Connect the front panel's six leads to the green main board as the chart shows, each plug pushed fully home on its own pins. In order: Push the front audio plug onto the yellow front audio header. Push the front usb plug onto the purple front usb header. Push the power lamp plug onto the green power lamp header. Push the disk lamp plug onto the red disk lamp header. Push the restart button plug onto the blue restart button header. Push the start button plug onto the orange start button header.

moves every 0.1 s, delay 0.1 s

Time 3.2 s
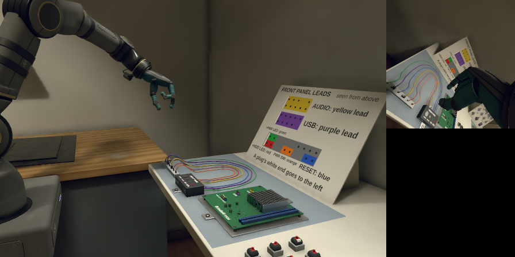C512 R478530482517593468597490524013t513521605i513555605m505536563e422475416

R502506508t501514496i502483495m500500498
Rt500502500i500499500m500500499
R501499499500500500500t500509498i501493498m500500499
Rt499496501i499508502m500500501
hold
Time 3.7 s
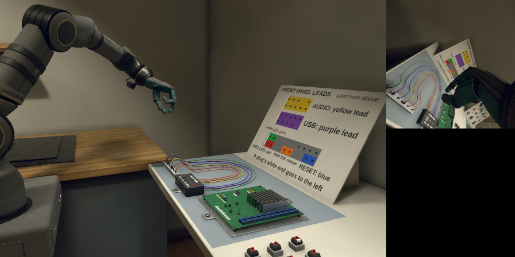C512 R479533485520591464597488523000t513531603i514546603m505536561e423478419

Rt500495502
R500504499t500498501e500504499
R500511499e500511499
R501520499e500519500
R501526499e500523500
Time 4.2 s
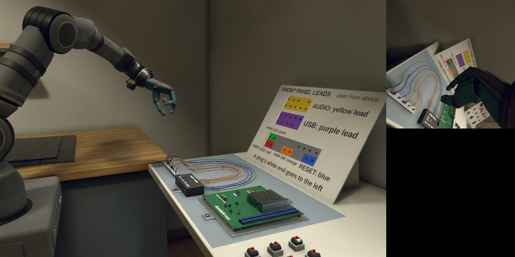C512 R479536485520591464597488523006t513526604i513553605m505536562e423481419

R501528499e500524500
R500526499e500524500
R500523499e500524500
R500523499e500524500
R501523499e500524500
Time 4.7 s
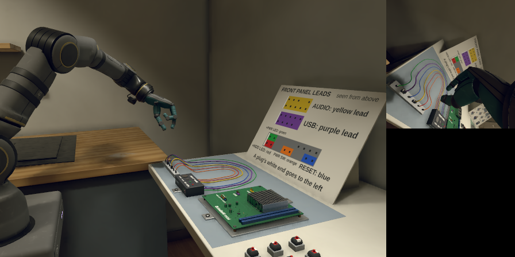C512 R479548485520591464597488523006t513526604i513553605m505536562e423492419

R501523499e500524500
R501521499e499524500
R500515499e499521499
hold
hold
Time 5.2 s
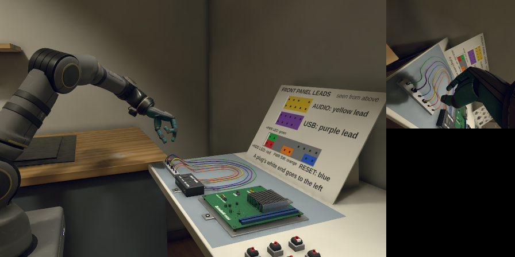C512 R479557485520591464597488523006t513526604i513553605m505536562e422501419

hold
hold
hold
R501511496
R502522493
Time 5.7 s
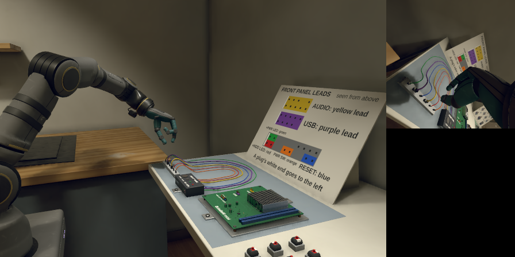C512 R479559485520591464597488523006t513526604i513553605m505536562e422502419

R502530490
R502529490
R501520493
hold
hold
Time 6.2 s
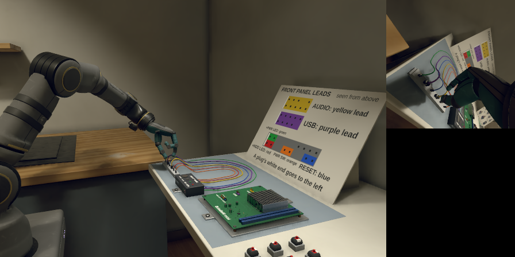C512 R479569482520591464597488523006t513526604i513553605m505536562e423502419

hold
R502505497
R503510495500499501500
R504514493
R504514493
R503512495
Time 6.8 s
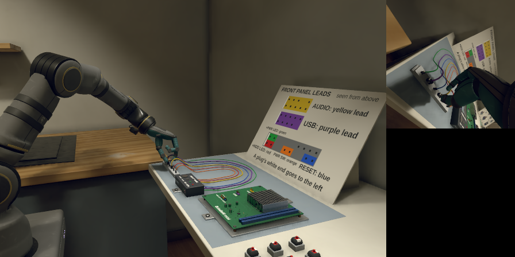C512 R480572480519591464596489524006t513526604i513553605m505536562e424502418

R503509496
hold
R501503498
hold
hold
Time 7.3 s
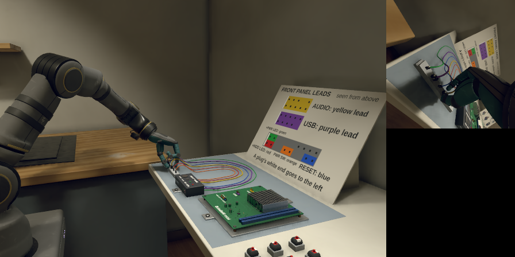C512 R481576479519591464596489524006t513526604i513553605m505536562e424503419

hold
R501499499
hold
hold
hold
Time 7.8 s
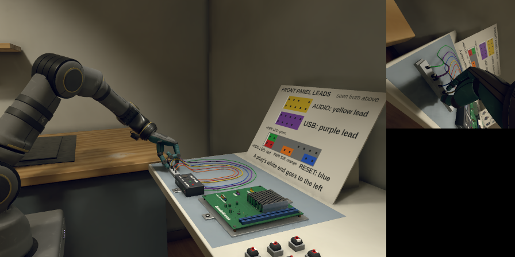C512 R481576479519591464596489524006t513526604i513553605m505536562e424503419

R500499499t500503500i500498500
Rt500505500i500496500
Rt500505500
Rt500505500i500496500
Rt500505500i500496500
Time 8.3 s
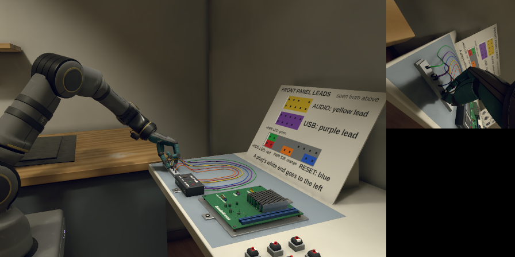C512 R481576479519591464596489524000t513531605i513549605m505536562e424503418

Rt500505500i500496500
Rt500501499i500499499
Rt501507498i501493498m500500499
Rt501511497i502490497m500500497
hold
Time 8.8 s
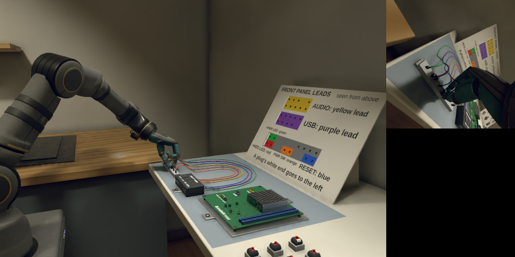C512 R481576479519591464596489524000t513533605i514546606m505537561e424503418

Rm500500497
Rm500500497
Rt501511496i501490496
Rm500500497
hold
R501496499
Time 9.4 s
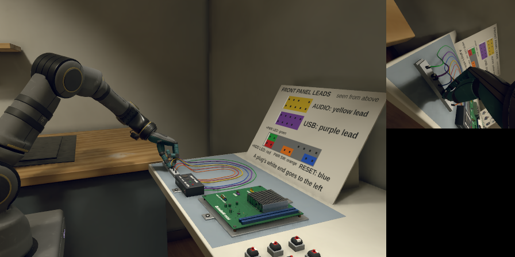C512 R481576479519591464596489524000t512533605i514546605m505537556e424503418

R501490499m500500498
R501483499
R502478497
R510475489i502490497m500501498
R521473480
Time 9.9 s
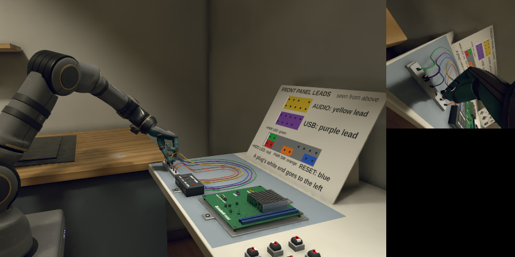C512 R481570478519591464596489524000t512533605i514546605m505537554e423501417

R534481469
R543490461
R548497457500501500500
R550498456
R550499456
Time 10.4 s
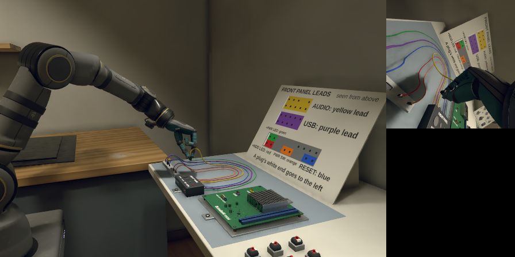C512 R498564462519591464597489523000t513533605i514546606m505538553e423497409

R550498456
R550499456
R549499457
R548499458501500499500e518507486
R545499460
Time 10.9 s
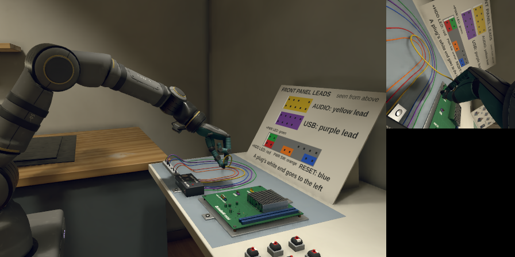C512 R521563442519592464597489523000t513533605i514546606m505538553e429498403

R537503466
R527509474
R517514483
R511516489
R505512494
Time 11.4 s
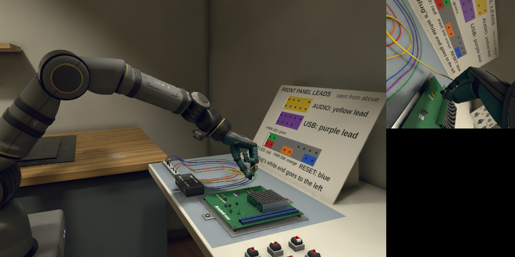C512 R535568428519592465597488523000t513533605i514546606m505538553e437503398

R502508497
hold
R500502500
hold
R500500500
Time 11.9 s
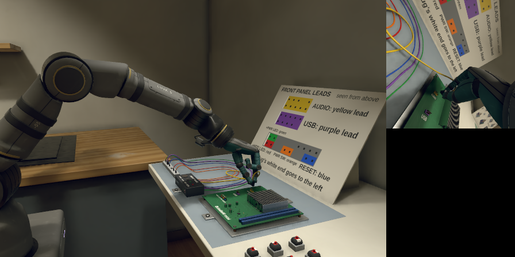C512 R535570428519592465597488523000t513533605i514546606m505538553e437503398

hold
hold
R499501500500501497500
R498503501501502495500
R498504501501502495500
R499504500
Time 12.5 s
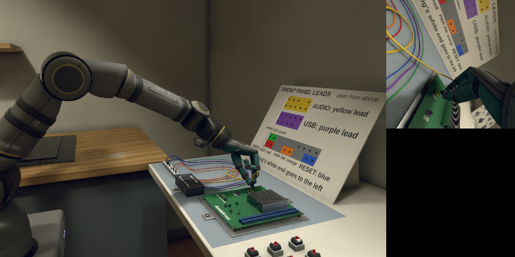C512 R535571428523591465596484521000t513533605i514546606m505538553e436502400

R501504498
R502504499
R501504499
R500503500
hold
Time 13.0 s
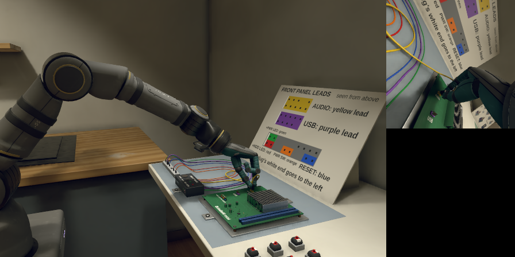C512 R535573428524591465596483521000t512533605i514546606m505538553e437503400

R500501500
hold
hold
hold
R500500498507500503500
R501500498514500506500
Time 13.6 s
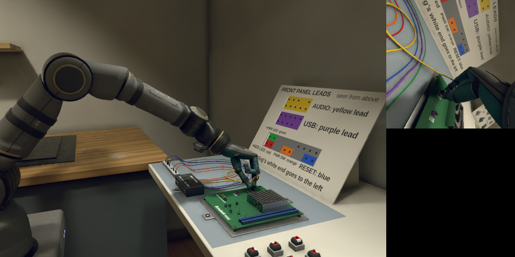C512 R535573428524591465596483521000t512533605i514546606m505538553e437503400

R501499497518500507500
R501499497519500507500
R501499497520500507500
R501499497519499507500
R501499498513499505500
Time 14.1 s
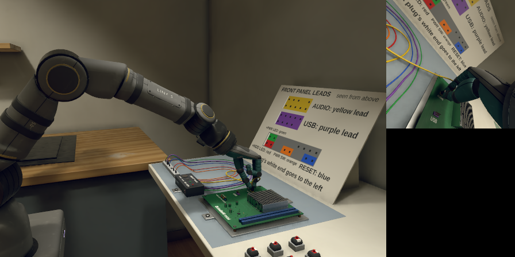C512 R535573428513599493598488516000t512534605i514546606m505538553e438502391

hold
R500500501502500501500
hold
hold
R500502500t502514495i501487495m500500501
